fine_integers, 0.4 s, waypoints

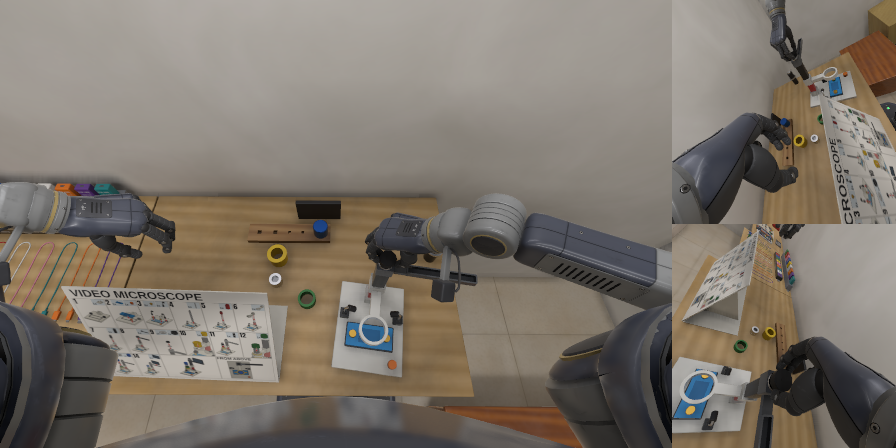R 334 -104 298, 1 0 -100, 45 89 0, 28, tips 14 25 124, 24 67 125, 6 68 125, -10 43 56, -22 42 51. L 324 331 371, 0 0 -100, -36 93 0, 34, tips 15 -22 124, 24 -71 126, 6 -71 125, -10 -40 66, -21 -39 60. Base. Head 0 60. Camera 100 1 854, 49 0 -87, 0 -100 0
33397,-10417,29762,7262,30483,28,2753,1429,2519,12404,2417,6746,12476,606,6798,12533,-1001,4298,5601,-2195,4187,5115,32356,33113,37143,-5784,30878,-64,3407,1519,-2209,12448,2406,-7126,12573,607,-7105,12474,-977,-3985,6608,-2146,-3884,5970,0,0,0,5,10524

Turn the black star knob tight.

33435,-10368,29785,11561,29055,86,1258,1893,5390,11404,2188,5474,12089,545,5217,11897,-1011,4318,5570,-2194,4187,5019,32328,33104,37144,-5783,30876,-71,3352,1448,-2206,12473,2402,-7122,12575,603,-7176,12469,-981,-3978,6608,-2124,-3884,5971,7,-7,0,22,10510
